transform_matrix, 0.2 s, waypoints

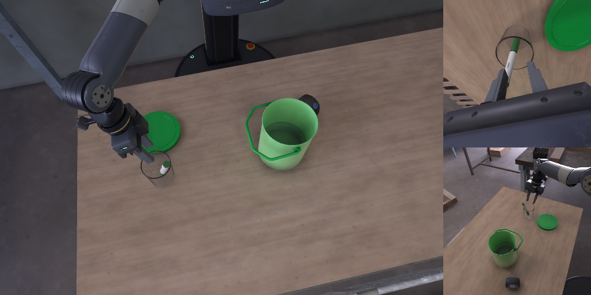R 641 -338 151, 13 23 -96, -99 0 -14, 36. Camera 991 -203 807, -44 6 -90, 21 98 -3
matrix: 0.027 -0.991 0.135 0.641 -0.972 0.005 0.235 -0.338 -0.233 -0.137 -0.963 0.151; gripper: 0.036

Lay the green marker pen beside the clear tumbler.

matrix: -0.221 -0.954 0.204 0.647 -0.922 0.273 0.274 -0.331 -0.317 -0.127 -0.940 0.157
